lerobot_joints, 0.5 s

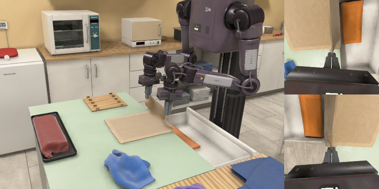R joints -13 5 -20 117 -3 -99 -75, 366 -119 911, 6 0 -100, 99 14 6, 3. L joints -10 6 -24 115 1 -100 -79, 377 101 911, 6 0 -100, -98 21 -6, 3. Torso joints 856. Base. Camera 1031 1100 1482, -43 -82 -38, -89 45 2
{"right_j1.pos": -13.4, "right_j2.pos": 5.5, "right_j3.pos": -19.6, "right_j4.pos": 117.2, "right_j5.pos": -2.6, "right_j6.pos": -99.4, "right_j7.pos": -75.3, "right_grip.pos": 3, "left_j1.pos": -9.8, "left_j2.pos": 6.1, "left_j3.pos": -23.8, "left_j4.pos": 114.6, "left_j5.pos": 1.2, "left_j6.pos": -99.5, "left_j7.pos": -78.8, "left_grip.pos": 2, "t1.pos": 855.8, "forward.pos": 0.0, "left.pos": 0.0, "turn_left.pos": 0.0}

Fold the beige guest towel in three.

{"right_j1.pos": -4.5, "right_j2.pos": 0.4, "right_j3.pos": -15.0, "right_j4.pos": 102.3, "right_j5.pos": -6.8, "right_j6.pos": -98.0, "right_j7.pos": -84.9, "right_grip.pos": 3, "left_j1.pos": -1.1, "left_j2.pos": -0.4, "left_j3.pos": -18.1, "left_j4.pos": 98.7, "left_j5.pos": -4.8, "left_j6.pos": -97.7, "left_j7.pos": -91.2, "left_grip.pos": 3, "t1.pos": 855.8, "forward.pos": 0.0, "left.pos": 0.2, "turn_left.pos": 0.0}
